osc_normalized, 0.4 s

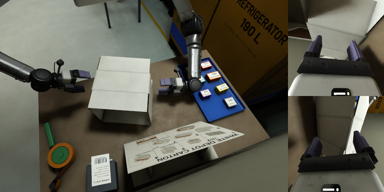R 324 -217 171, -5 85 -53, -6 53 85, 90. L 424 152 94, -27 -96 1, 0 -1 -100, 73. Base. Camera 820 -102 808, -46 18 -87, 33 94 2

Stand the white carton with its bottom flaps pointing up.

[-0.024, -0.064, -0.118, 0.288, -0.314, -0.143, -0.91, 0.088, -0.061, -0.004, 0.015, 0.001, -0.115, -0.92, 0.000, 0.000, 0.000]
